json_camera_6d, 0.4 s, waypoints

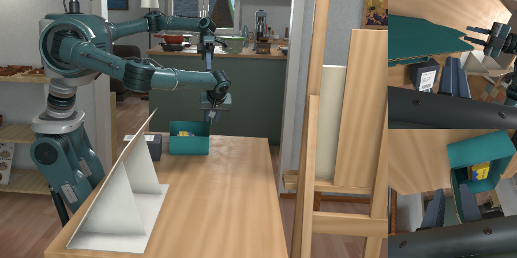R 68 -42 1634, -8 56 83, -100 -3 -7, 24. L 60 -248 1790, 2 91 -41, 6 -41 -91, 0. Base. Camera 590, 2 -96 -28
{"right": {"position": [0.068, -0.042, 1.634], "rotation": [0.013, 0.831, -0.557, -0.997, -0.034, -0.074], "gripper": 0.024}, "left": {"position": [0.060, -0.248, 1.790], "rotation": [0.998, 0.008, 0.059, 0.057, -0.406, -0.912], "gripper": 0.000}, "base": [0.000, 0.000, 0.000]}

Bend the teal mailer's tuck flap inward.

{"right": {"position": [0.068, -0.041, 1.634], "rotation": [0.012, 0.829, -0.558, -0.997, -0.033, -0.070], "gripper": 0.024}, "left": {"position": [0.060, -0.240, 1.793], "rotation": [0.998, 0.007, 0.059, 0.057, -0.405, -0.913], "gripper": 0.000}, "base": [0.000, 0.000, 0.000]}
